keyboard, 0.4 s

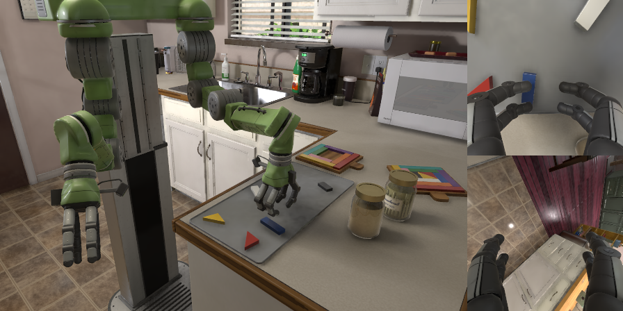R -288 428 489, 15 79 -60, 33 -61 -72, 126, tips 18 -74 147, 18 74 147, -18 74 147, -18 -74 147. L 121 512 777, 0 100 1, 71 -1 71, 38, tips 18 27 130, 18 -27 130, -18 -27 131, -18 27 131. Base. Camera 1517, 0 41 91, 100 0 0

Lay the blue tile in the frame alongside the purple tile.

R> s1 L> a15 f7 s29 e6
